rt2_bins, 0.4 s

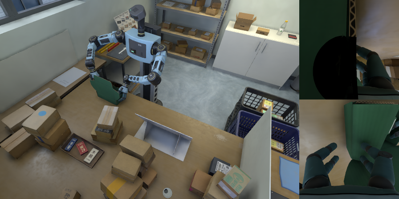R 483 -209 103, 13 34 -93, -5 94 34, 54, tips 19 -36 131, 19 35 131, -19 36 131, -19 -35 131. L 473 44 34, 71 4 -70, -6 100 0, 2, tips 18 8 130, 19 -11 130, -19 -11 130, -19 8 131. Base. Camera 1253 863 1186, -59 -37 -72, -55 83 3

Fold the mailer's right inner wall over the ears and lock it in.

0 133 145 103 101 114 125 236 128 146 124 128 101 120 128 101 121 128 155 121 128 128 128 128 128 128 255 128 128 128 128 128 128 128 128 128 128 128 128 128 128 128
